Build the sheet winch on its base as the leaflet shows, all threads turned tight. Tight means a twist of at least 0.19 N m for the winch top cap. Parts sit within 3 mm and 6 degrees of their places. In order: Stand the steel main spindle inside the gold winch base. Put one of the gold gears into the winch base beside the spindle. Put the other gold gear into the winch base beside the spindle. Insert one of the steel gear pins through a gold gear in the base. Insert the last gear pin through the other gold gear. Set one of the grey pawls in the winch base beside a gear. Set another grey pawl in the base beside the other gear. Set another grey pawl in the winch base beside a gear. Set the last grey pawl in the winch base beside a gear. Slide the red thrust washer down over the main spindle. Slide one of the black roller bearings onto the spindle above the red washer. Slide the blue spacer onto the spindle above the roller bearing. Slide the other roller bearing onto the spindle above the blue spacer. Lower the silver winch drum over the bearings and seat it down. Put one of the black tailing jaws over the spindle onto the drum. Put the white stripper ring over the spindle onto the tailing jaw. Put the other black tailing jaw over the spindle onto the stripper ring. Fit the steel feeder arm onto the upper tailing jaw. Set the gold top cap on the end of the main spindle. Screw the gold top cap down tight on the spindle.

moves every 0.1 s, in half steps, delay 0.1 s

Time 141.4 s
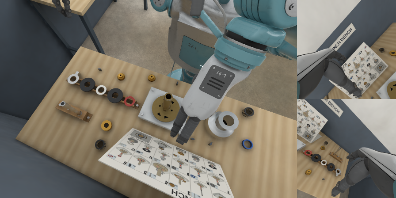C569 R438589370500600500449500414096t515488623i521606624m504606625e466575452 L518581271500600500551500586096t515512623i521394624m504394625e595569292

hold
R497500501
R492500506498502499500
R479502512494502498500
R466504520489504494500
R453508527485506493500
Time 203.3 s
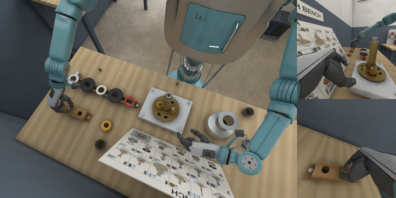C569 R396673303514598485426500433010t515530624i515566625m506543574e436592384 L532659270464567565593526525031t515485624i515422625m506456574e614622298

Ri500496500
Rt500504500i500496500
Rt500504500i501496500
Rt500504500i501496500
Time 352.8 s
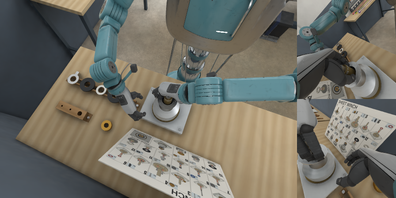C569 R487653299544587522510519402055t515512625i522582626m505582626e460612383 L513643303499600500589501455033t520477623i520431624m504426624e604588293

Li501495501
hold
Lm500497501
Lt495503501
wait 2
L501510498t496504501i500497501
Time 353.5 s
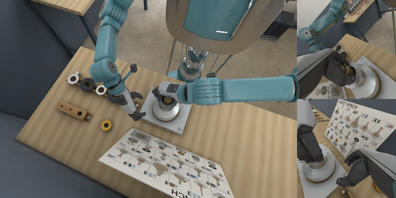C569 R487653299544587522510519402055t515512625i522582626m505582626e460612383 L513643303499600500588501453036t519478623i521428624m504426624e604588293

L504514499t496506502i500494501m500496501
L504508499t497507501i500493501m501495501
L506500500t498507501i500493501m500495501
L504498499t498508501i500494501m500495501
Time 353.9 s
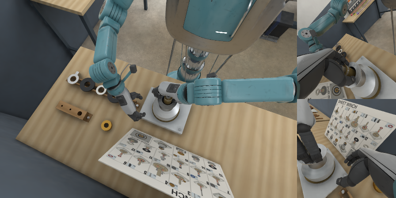C569 R486653298544587522510520402055t515512625i522582626m505582626e460612383 L514643303500600500588500453045t516482624i521422625m504422625e604588293

L500500500i500497500
Lt500501500i500499500m500499500
Li500501500
R500502500 Li500501500m500501500
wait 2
L501502496
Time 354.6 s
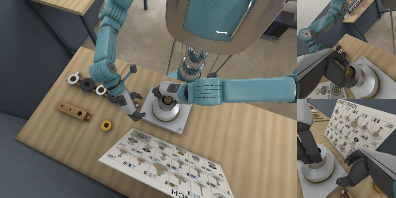C569 R486653298544587522510520402055t515512625i522582626m505582626e460612383 L514642303500600500588500453053t515487624i521419626m504419626e605588293

L502502494500502500500
L502506494500506500500
L501512498500510500500
L500516500500512500500
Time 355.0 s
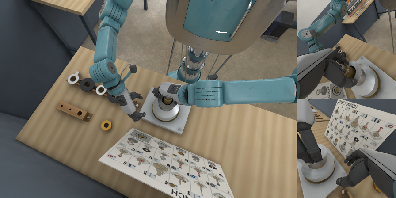C569 R486653298544587522510520402055t515512625i522582626m505582626e460612383 L514642302500600500587501450053t516487624i521419626m504420625e604588293

L500520500500512500500
L501526498500512500500t498499500m501499500
L503530499500512500500t496498500m501498500
L504536499501512498500
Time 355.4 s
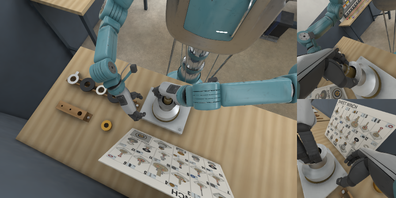C569 R486653298544587522510519402055t515512625i522582626m505582626e460612383 L514643302499600500583501444054t519489624i521420625m504421625e602588294

L504540499501512498500t494497500m500498500
L505544497501512498500t493496500i501499500
L505550497500514500500t492496500i501498500
L497502497500500500500t492495500m500498501
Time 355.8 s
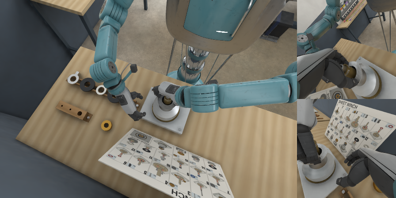C569 R487653299544587522510519402055t515512625i522582626m505582626e460612383 L513643302499600500579501438054t518489624i520420625m505419625e600588294

L497502497500500500500
Lt497497500
Lt503501500m500501500
L502504501i500501500
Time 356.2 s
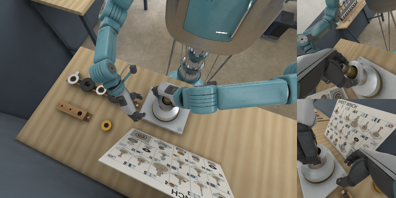C569 R486654298544587522510520402055t515512625i522582626m505582626e460612383 L513642301499600500578500437052t511485624i521419625m505418625e600588294

Lt504502500
Lt504502500m499500500
Lt504502500
Lm499500500
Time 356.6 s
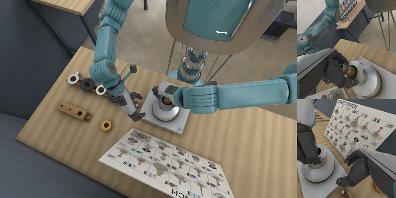C569 R486653298544587522510520402055t515512625i522582626m505582626e460612383 L513643302499600500578501437053t514487624i521419625m504419625e600588294

hold
Lt502501501
Lm500501501
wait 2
R489504507499502504500t500499500i499501500m500501500 L495492488i500499500m501500500
R477508518495502509500t500493500i499507500m500507500 L488478477t501501500m501499500
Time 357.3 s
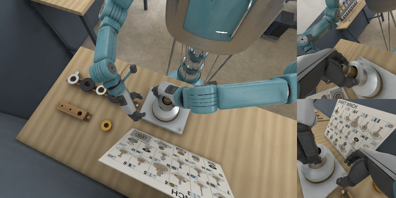C569 R486654298544587522510519402055t515512625i522582626m505582626e460612383 L513642301499600500578501437053t516488625i521419625m504419626e600588294

R461514529493504515500t500488500i500512500m500512500 L484462472501496498500t499500499
R449518540489508520500t500484500i500516500m500516500 L488462471503488497500
R440522550488510525500t500487499i500512499m500512499 L496478467504476493500
R432524554489510528500 L504502463508464488500t499500500
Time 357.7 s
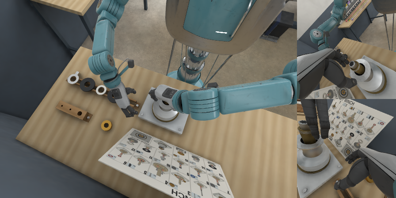C569 R477657305533593514503514401084t515498625i521597626m504596626e457612391 L510636295501600501581500442054t516488624i521419625m504419626e597585294

R430526555488512530500 L510520457511452485500
R430526555488512530500i500501500m500501500 L515530452516442484500e514498496
R435524550491512527500 L523534455518436485500
R443522545492510525500 L528534461520434485500
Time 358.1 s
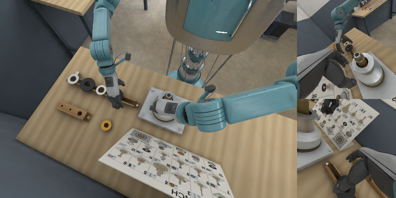C569 R461662316514599504493505400092t515493624i521600625m504600625e452610408 L513640287509599513597494475054t515488624i521419625m504419626e598584293

R457520534496508520500 L534536467523434488500
R469518524498506514500 L539534471523434493500
R482518511498504508500 L545534477523434495500
R494520506499502504500 L549534484522434497500e569512495
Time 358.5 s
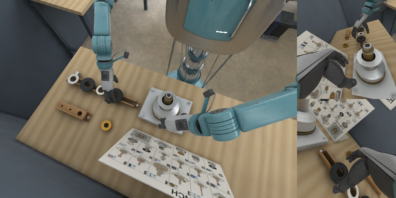C569 R453666322502600500487500401092t515493624i521600625m504600625e451609417 L519646281507595531598488515054t515488624i521419625m504419626e606587293

R499514502 L547530490521440499500
L542526495518450502500
L530518497514464502500
L521512500508476501500
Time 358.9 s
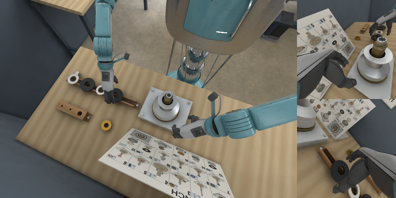C569 R452669322500600500486500401092t515493624i521600625m504600625e452610418 L529653279490589545581481555054t515488624i521419625m504419626e620589292

L508506501504488501500
hold
L500500500
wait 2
R500514494
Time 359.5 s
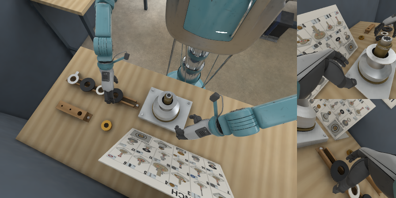C569 R452669322500600500486500401092t515493624i521600625m504600625e452610418 L531654279485587547577480561054t515488624i521419625m504419626e624590293

R498528487
R500534487
R500530494
R500518500
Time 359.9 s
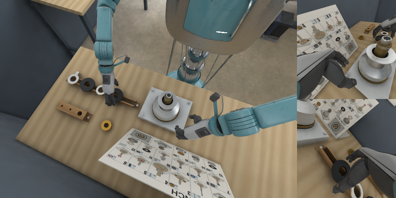C569 R452673321500600500486500401092t515493624i521600625m504600625e454612416 L531654279486587547577480561054t515488624i521419625m504419626e624590293

R500506500
hold
hold
Rt500507500i500495500m500495500
hold
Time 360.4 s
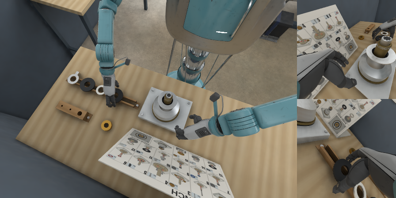C569 R452675320500600500486500401092t515493624i521600625m504600625e454613415 L531654279486587547577480561054t515488624i521419625m504419626e624590293

Rt500506500i500495500m500495500
Rt500506500i500495500m500495500
Rt500507500i500495500m500495500
Rt500507500i500495500m500495500
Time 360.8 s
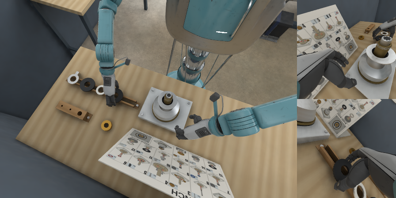C569 R452675320500600500486500401080t515500624i521595625m504595625e454613415 L531654279486587547577480561054t515488624i521419625m505419626e624590293

Rt500502500i500499500m500499500
Rt500508501i500496501m500498500
Rt501514501i500492501m500496500
Rt501519500i500489501m500494500
R500492500
R503478499
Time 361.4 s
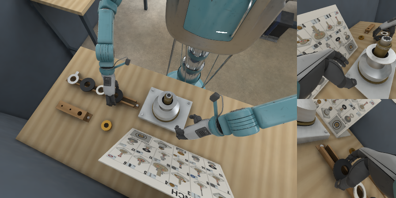C569 R452675320500600500486500401074t515504624i521592626m504593625e454613415 L531654279486587547577480561054t515488624i521419625m505419626e624590293

R514460496500494500500
R533444490500486500500
R551434485500480500500
R565428481500476500500
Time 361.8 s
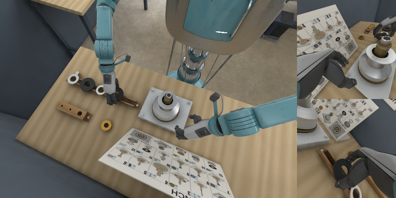C569 R454669320500600500489500401073t515504624i521592626m504593625e452611415 L531654279486587547577480561054t515488624i521419625m504419626e624590293

R572424479500472500500
R573424477500472500500
R574426478501472498500
R574426478501472498500
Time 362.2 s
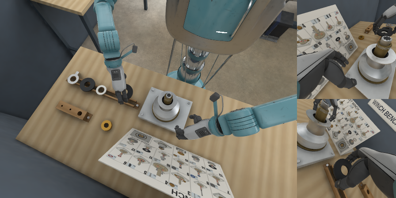C569 R467654316500600499507500400073t515504624i521592626m504593625e450608410 L531654279486587547577480561054t515488624i521419625m504419626e624590293

R574426478500472500500
R573424477500472500500
R574428478501470498500
R579434477501470498500
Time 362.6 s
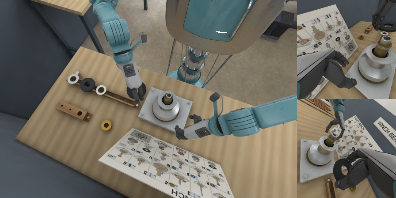C569 R485637311500600500530500405073t515504624i521592626m504593625e450607398 L531654279486587547577480561054t515488624i521419625m504419626e624590293

R583450477500470500500
R584468475500470500500
R580488475500474500500
R568510478500480500500
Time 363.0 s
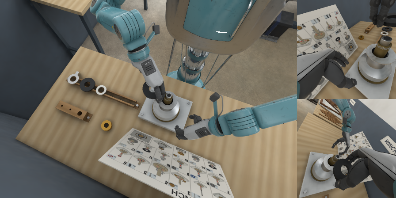C569 R500626307500600500548500412073t515504624i521592626m504593625e455606382 L531654279486587547577480561054t515488624i521419625m504419626e624590293

R551524485501486498500
R530530491499490497500
R514528496
R504522499
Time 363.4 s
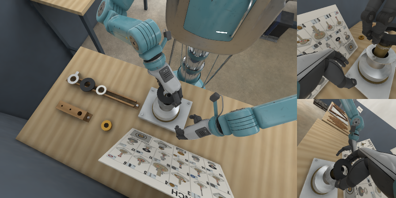C569 R513629302500600500560500420073t515504624i521592626m504593625e461608376 L531654279486587547577480561054t515488624i521419625m504419626e624590293

R500514500
hold
hold
hold
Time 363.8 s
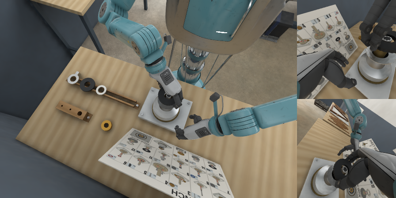C569 R514633302501600500560499420073t515504624i521592626m504593625e461610377 L531654279486587547577480561054t515488624i521419625m504419626e624590293

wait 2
R500502500
R500506500503500499500t499516499i499489500
R500512500
R500512500
R500512500
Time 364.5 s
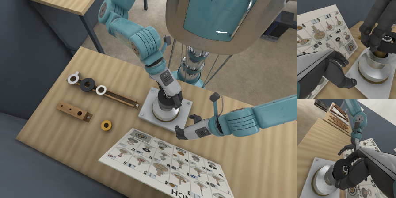C569 R514634302501600501560500420073t514504624i521592625m504592625e461610377 L531654279486587547577480561054t515488624i521419625m505419626e624590293

R500512500
R500512500t501517500
R500512500
R500512500
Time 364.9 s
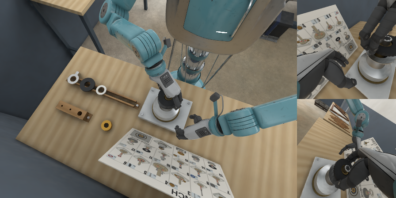C569 R514636302501600501560500420073t514504624i521592625m504593625e462611378 L531654279486587547577480561054t515488624i521419625m504419626e624590293

R500512500
R500512500
R500510500
R500510500
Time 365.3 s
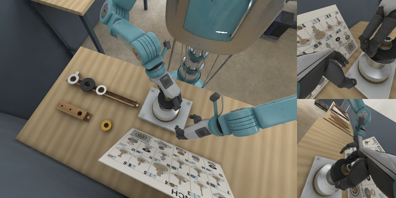C569 R514639302501600501560500420073t514504624i521592625m504593625e462612379 L531654279486587547577480561054t515488624i521419625m504419626e624590293

R500512500
R500512500
R500512500
R500512500
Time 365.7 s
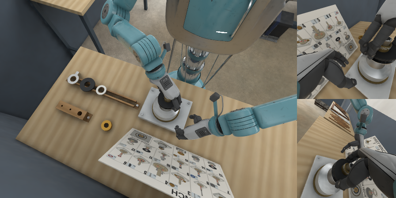C569 R514641302501600501560500420073t514504624i521592625m504593625e462612379 L531654279486587547577480561054t515488624i521419625m505419626e624590293

R500512500
R500508500t502517500
hold
hold
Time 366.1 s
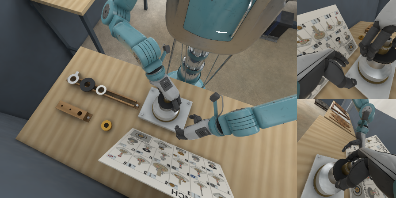C569 R514644302501600501560500420073t514504624i521592625m504593625e463613380 L531654279486587547577480561054t515488624i521419625m504419626e624590293

Rt501516500
Rt500508500i499495500m500497500
Rt499500500i500501500m500501500
Rt500499500
Rt500499500i500502500m500502500
Rt500498500i500502500m500502500
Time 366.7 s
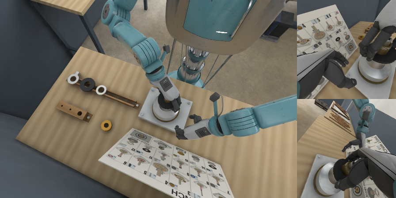C569 R514644302501600501560500420076t515503624i521594625m504594625e463613380 L531654279486587547577480561054t515488624i521419625m504419626e624590293

Rt500497500i500503500m500504500
Rt500493500i500504500m500505500
Rt500495500i500502500m500502500
Ri500501500
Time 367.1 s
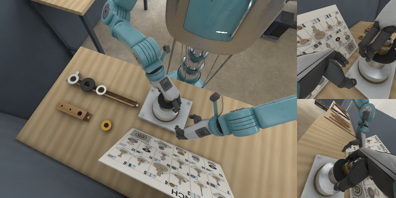C569 R514644302501600501560500420087t515496624i521598625m504598625e463613380 L531654279486587547577480561054t515488624i521419625m505419626e624590293

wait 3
R498490499
R498474499
R491454495
R483442488
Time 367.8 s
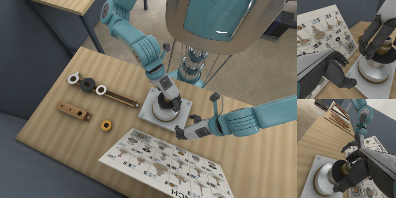C569 R514640302501600501560500420087t515496624i521598625m504598625e462612380 L531654279486587547577480561054t515488624i521419625m504419626e624590293

R472448489500502500500
R463466496500506500500
R449492509500512500500
R434516521500518500500
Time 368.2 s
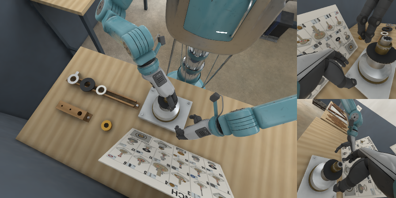C569 R507631301501600500558500418087t515496624i521598625m504598625e459608377 L531654279486587547577480561054t515488624i521419625m505419626e624590293

R421534529500524500500
R410544536500526500500
R405546539500528500500
R404546538500528500500
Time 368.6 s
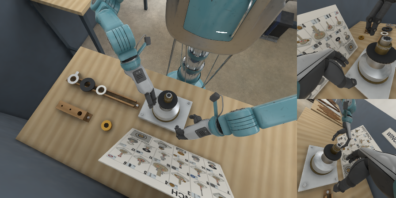C569 R490638307501600500543500410087t515496624i521598625m504598625e453608390 L531654279486587547577480561054t515488624i521419625m504419626e624590293

R405546539499528502500
R404546538501528503500
R404546538501528503500
R404546536500528500500
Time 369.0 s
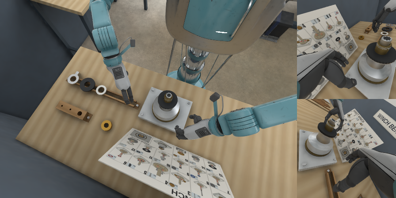C569 R470648315501600500523500403087t515496624i521598625m504598625e448606407 L531654279486587547577480561054t515488624i521419625m504419626e624590293

R405548539500528500500
R405546539499528502500
R406544537499528502500
R409544535499526502500
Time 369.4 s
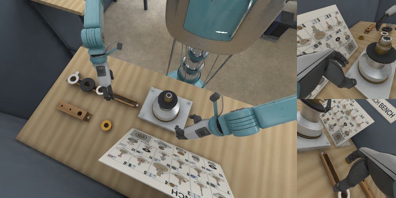C569 R452657322501600500506500400087t515496624i521598625m504598625e446602418 L531654279486587547577480561054t515488624i521419625m504419626e624590293

R422540532502524501500
R439532524502518501500
R462526515499512502500
R480526508499506502500
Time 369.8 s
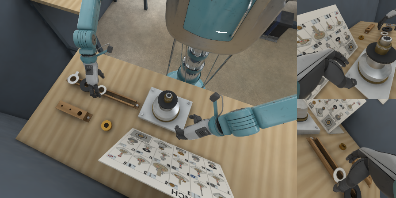C569 R434665329501600500488500401087t515496624i521598625m504598625e446600422 L531654279486587547577480561054t515488624i521419625m504419626e624590293

R495520503
R498510499
hold
hold
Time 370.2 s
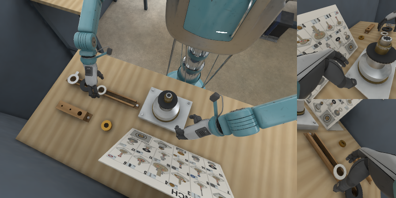C569 R433669329500600500486500401087t515496624i521598625m504598625e446602422 L531654279486587547577480561054t515488624i521419625m504419626e624590293

hold
R500514494t500504500i500496500m500497500
R500528487t500505500i500494500m500491500
R499534489t500505500i500494500m500495500
R500530494t500505500i500494500m500495500
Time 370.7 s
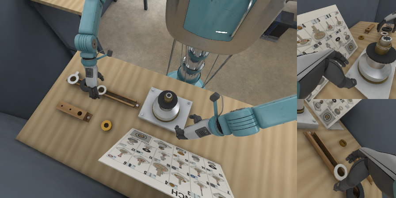C569 R433671328500600500486500401081t515499624i521594625m504595625e447604420 L531654279486587547577480561054t515488624i521419625m504419626e624590293

R499518497t500505500i500495500m500496500
R500506500t500502500i500498500m500499500
Rt500507500i500495500m500497500
Rt500502500i500498500m500499500
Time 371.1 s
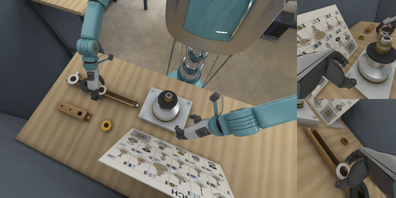C569 R432676327500600500486500401070t515504624i521589625m504589625e449606418 L531654279486587547577480561054t515488624i521419625m505419626e624590293

Rt500507500i500495500m500497500
Rt500503500i500496500m500496500
Rt500504500i500495500m500495500
Rt500504500i500495500m500495500
